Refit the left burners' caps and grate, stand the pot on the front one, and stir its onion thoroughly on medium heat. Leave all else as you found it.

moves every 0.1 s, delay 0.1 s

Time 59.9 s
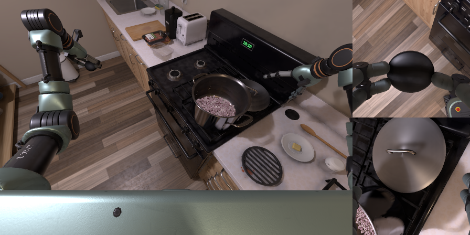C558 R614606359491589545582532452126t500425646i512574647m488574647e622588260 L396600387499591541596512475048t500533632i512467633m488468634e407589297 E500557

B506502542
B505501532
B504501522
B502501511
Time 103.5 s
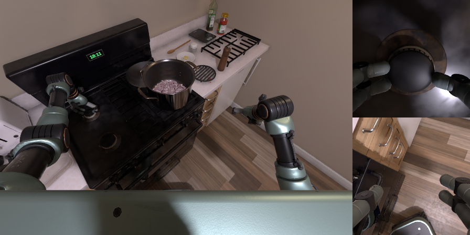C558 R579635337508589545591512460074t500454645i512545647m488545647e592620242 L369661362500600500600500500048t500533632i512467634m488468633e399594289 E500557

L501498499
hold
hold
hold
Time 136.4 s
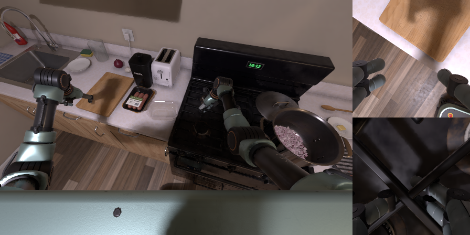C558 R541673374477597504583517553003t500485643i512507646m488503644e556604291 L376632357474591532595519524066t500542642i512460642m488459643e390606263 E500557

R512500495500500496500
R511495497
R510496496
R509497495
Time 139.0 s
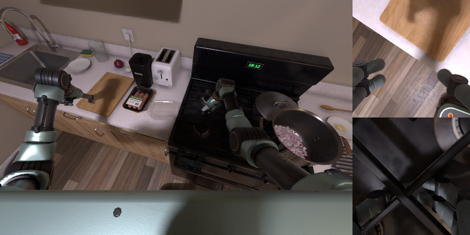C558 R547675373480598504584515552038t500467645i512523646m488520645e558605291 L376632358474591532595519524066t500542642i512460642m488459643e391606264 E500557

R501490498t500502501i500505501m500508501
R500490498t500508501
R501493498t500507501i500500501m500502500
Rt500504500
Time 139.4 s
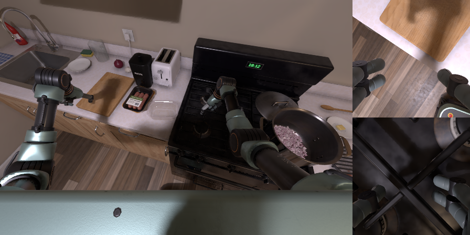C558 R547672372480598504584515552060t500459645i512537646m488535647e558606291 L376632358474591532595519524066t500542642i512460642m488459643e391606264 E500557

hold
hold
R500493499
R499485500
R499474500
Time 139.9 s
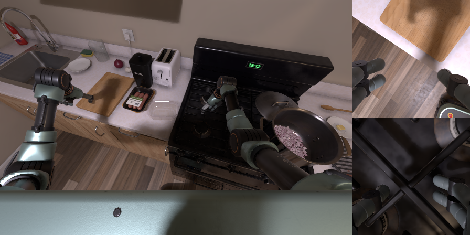C558 R547670372480598504584515552056t500463645i512536647m488536647e558606290 L376632358474591532595519524066t500542642i512460642m488459643e390606264 E500557

R500467500501501500500
R504462499505504501500
R510461496508509502500
R520459491512513502500
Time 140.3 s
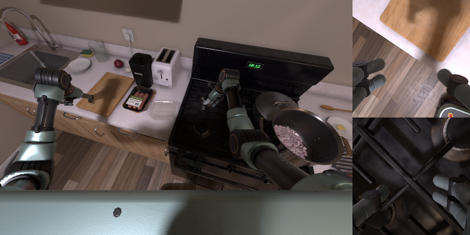C558 R547658373480598507585514551056t500463645i512536647m488536647e558607289 L376632358474591532595519524066t500542642i512460642m488459643e391606264 E500557

R528457487515516502500
R533454484516515502500
R534451484515514501500
R533449484514512499500
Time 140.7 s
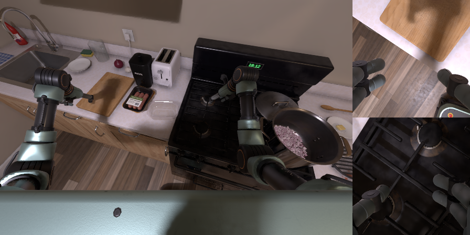C558 R556641369481594530593507535056t500463645i512536647m488536647e566615278 L376632358474591532595519524066t500542642i512460642m488459643e391606264 E500557

R532448484513511498500
R528453485511509497500
R523459487509507497500
R516468490507505498500
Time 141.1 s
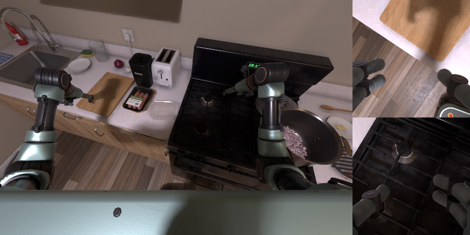C558 R569621364490587549598500521056t500463645i512536647m488536647e581616271 L376632358474591532595519524066t500542642i512460642m488459643e390606264 E500557

R511479493505503499500
R506490496
R502496498
hold
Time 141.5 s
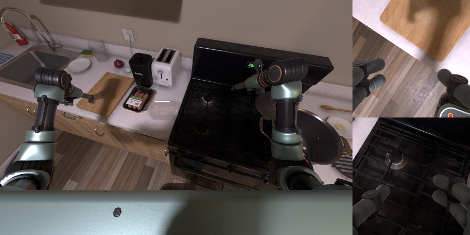C558 R574611361494583556599496516056t500463645i512536647m488536647e588614269 L376631358474591532595519524066t500542642i512460642m488459643e390606264 E500557

hold
hold
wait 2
R501500499
hold
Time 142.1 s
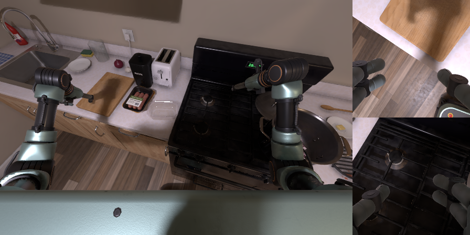C558 R574611361494583556599496516056t500463645i512536647m488536647e588614269 L376631358474591532595519524066t500542642i512460642m488459643e390606264 E500557

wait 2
Li500498501m500499501
Lt500508503i500492503m500492503
Lt500519506i500486505m500486505
Lt500524505i500477504m500478504
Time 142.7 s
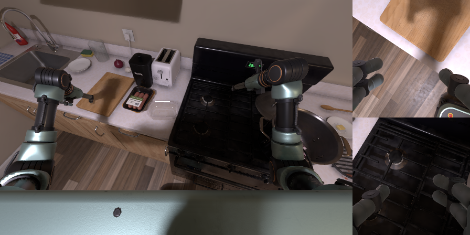C558 R574611361494583556599496516056t500463645i512536647m488536647e588614269 L376631358474591532595519524083t500551645i512451646m488451646e390606264 E500557

Lt500523501i500479502m500479502
Li500486500m500486500
Lt500508498i500491499m500491499
Lm500495499
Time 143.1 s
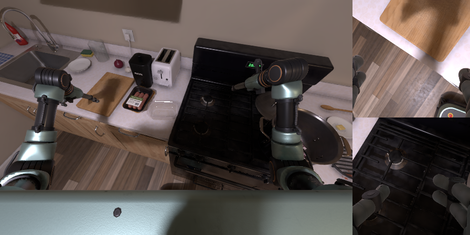C558 R574611361494583556599496516056t500463645i512536647m488536647e588614269 L376631358474591532595519524126t500573646i512430647m488430648e390606264 E500557

Lt500501499
B499499500
B497495498
B492487494
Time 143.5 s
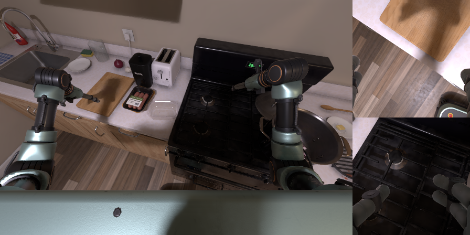C558 R574611361494583556599496516056t500463645i512536647m488536647e589614269 L376632358474591532595519524126t500575645i512426647m488426647e391606264 E500557

B486478490
B481470486
B476462483
B472455480
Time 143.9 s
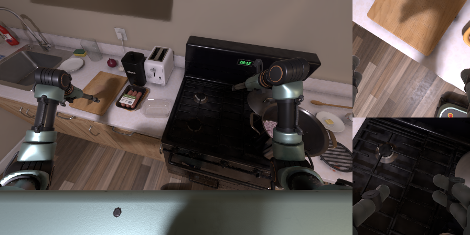C558 R575611361494583556599496516056t500463645i512536647m488536647e590614267 L377632357474591532595519524126t500575645i512426647m488426647e391606263 E500557

B468450478
B466447476
B463443473
B462440472
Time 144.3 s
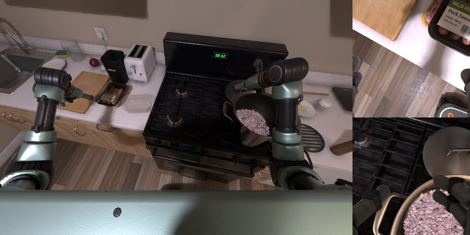C558 R574611361494583556599496516056t500463645i512536647m488536647e585614271 L376632357474591532595519524126t500575645i512426647m488426647e387606264 E500557

B461439472
B461439472
B461440472
B462442473
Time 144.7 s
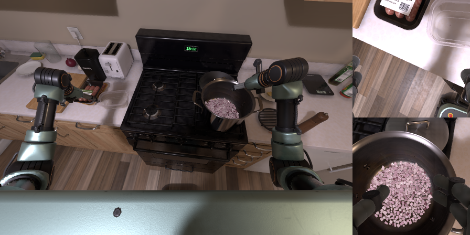C558 R574611361494583556599497516056t500463645i512536647m488536647e584614271 L376631358474591532595519524126t500575645i512426647m488426647e386606265 E500557

B464445474
B467449477
B471454479
R498499500500501499500 B475460482
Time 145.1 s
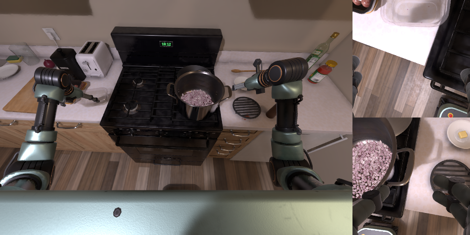C558 R574611362494583556599497516056t500463645i512536647m488536647e585614271 L376631358474591532595519524126t500575645i512426647m488426647e387606266 E500557

B480467484
B484474488
B489482492
B494491496
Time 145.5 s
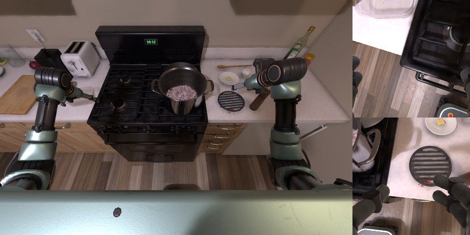C558 R574612362495583556599496515056t500463645i512536647m488536647e586614269 L376631358474591532595519524126t500575645i512426647m488426647e389606265 E500557

hold
hold
hold
hold
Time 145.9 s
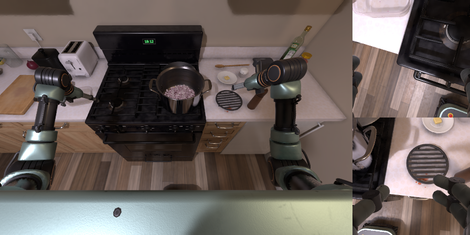C558 R574611362495583556599496515056t500463645i512536647m488536647e588614269 L376632358474591532595519524126t500575645i512426647m488426647e391606265 E500557

hold
R502499498t500501500i500499500m500499500 L503497498t500499500i500501500m500501500
R497499504498501503500t500509500i500491500m500491500 L507497501500500499500t500490500i500509500m500509500
R491499512496502506500t500504500i500497500m500497500 L512497506501501497500t500487500i500512500m500512500
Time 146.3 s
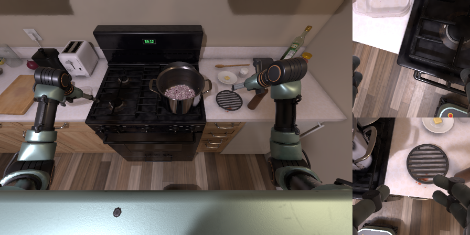C558 R573611362494583555599497514052t500465646i512534647m488534647e586614270 L377631358474591532595519524125t500571646i512430647m488430647e391606265 E500557

R482502524493503511500t500514497i500489498m500489498 L524496512501502494500t500489500i500511500m500510500
R475505534491504514500t500505500i500494500m500495500 L536495517501502492500t500492500i500510500m500510500
R469509542490504515500t500503500i500495500m500496500 L548494521501503490500t500494500i500511500m500510500
R465513545490504515500t500505499i500495499m500496499 L555492523502504488500t500495500i500511500m500510500
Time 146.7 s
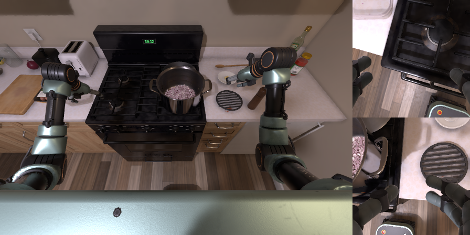C558 R564614375482587545598516509035t500474645i512526647m488526646e576609284 L391630365485593534597508521097t500558646i512444647m488444647e400609272 E500557

R465515541492504513500t500517495i500487497m500487497 L558490522502505488500t500495500i500511500m500510500
R467515534494504510500t500502500i500498500m500498500 L559489522502505488500t500493500i500511500m500510500
R477512522496503506500t500493502i500504501m500503501 L557489522502505489500t500492500i500511500m500511500
R485508513498502504500t500490503m500506502 L558488522502505489500t500492500i500511500m500511500
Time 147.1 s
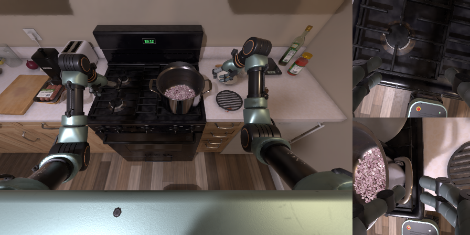C558 R551620388471588537595530502021t500482643i512520645m488520645e567602293 L412627373501593536599493515080t500552646i512456647m488455647e411609279 E500557

R494503505i500504501 L558489521502505490500t500492500i500512500m500511500
L560489521501505490500t500492500i500512500m500512500
L560491520501506491500t500492500i500507500m500512500
R501499499 L558492520502505491500t500489499i500506499m500506499
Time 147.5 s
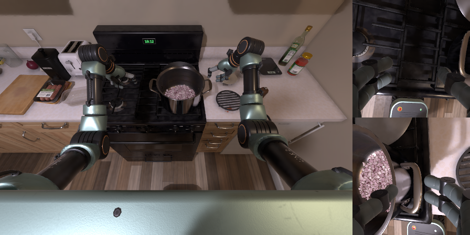C558 R549621391469588537595533501034t500474645i512525647m488525646e564600295 L436623382517591537597479508056t500542646i512470647m488468647e426607289 E500557

L553495517502504492500t500488499i500504499m500505499
L546497514501504494500t500488500
L533498509501503496500t500494499i500507499m500508499
L520498505501502497500t500498500i500501500m500501500
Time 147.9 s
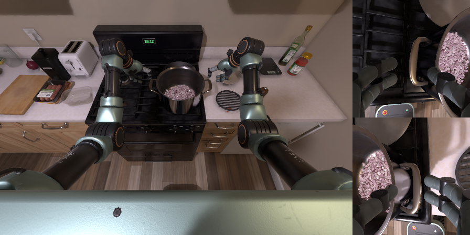C558 R549621391469588537595533501034t500474645i512525647m488525646e564600295 L457621389528589537595470501037t500528645i512474646m488475646e439602294 E500557

L509499501t500494499i500504499m500504499
Lt500499501i500498501m500497501
hold
hold
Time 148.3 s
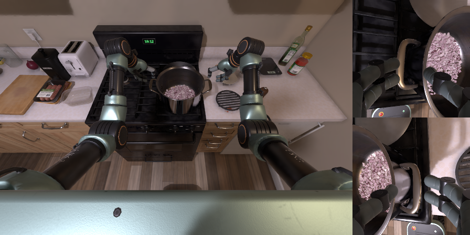C558 R549621391469588537595533501034t500474645i512525647m488525646e564600295 L461621391530588537595468500032t500525645i512477646m488477646e442601295 E500557

Li500499500m500499500
hold
L501499499
L502498500
L502498500
hold
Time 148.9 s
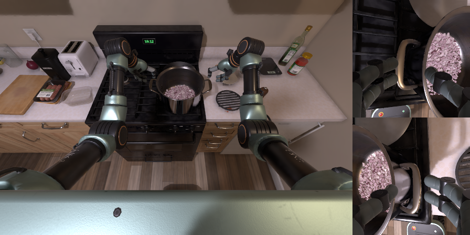C558 R549621391469588537595533501034t500474645i512525647m488525646e564600295 L461621391530588537595468500034t500526646i512475647m488475647e442601295 E500557

L500499499
hold
Rt500502500i500498500m500498500 L500499499t500499500m500501500
R499503497500501500500t500503499i500497499 L498504501500501500500t500496499i500503499m500503499
R498509496500503500500t500501500i500498500 L496509503500502500500t500498500i500502500m500502500
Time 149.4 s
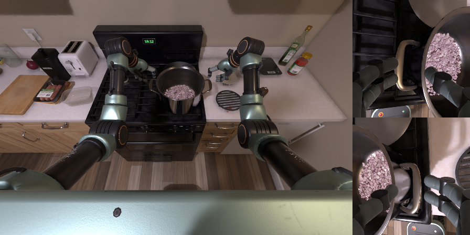C558 R549621391469588537595533501032t500475645i512524647m488524646e564600295 L462621391530588537595468500033t500526646i512475647m488475647e442600295 E500557

R496517495500504500500t500504499i500497499m500497499 L495516505500503500500t500496499i500503500m500503500
R496521495500503500500t500500501i500500501m500500501 L495521505501503499500t500501500i500500501m500500501
R497523497500502500500i500501500m500501500 L496524502t500501500
R499523498 L498524500m500499500
